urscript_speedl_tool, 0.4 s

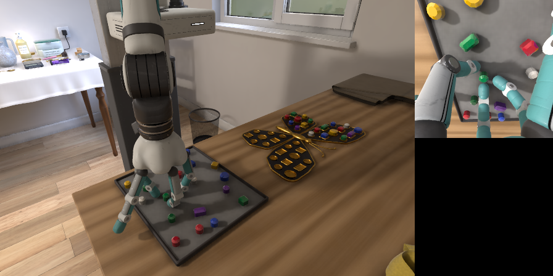R -95 365 382, 0 100 0, 95 0 -31, 29, tips 0 -22 146, 113 -36 129, 13 19 146, -13 18 146, -110 -36 132. Camera 385, -1 52 86, 100 2 0

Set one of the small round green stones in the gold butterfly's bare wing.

speedl(in_tool([-0.001, 0.000, -0.008, 0.00, 0.00, 0.00]), a=5)
rq_move(222)
set_thumb([0.000, 0.016, 0.000])
set_index([0.000, 0.000, 0.000])
set_middle([-0.007, -0.012, 0.000])
set_ring([0.008, -0.010, 0.000])
set_little([0.000, 0.000, 0.000])
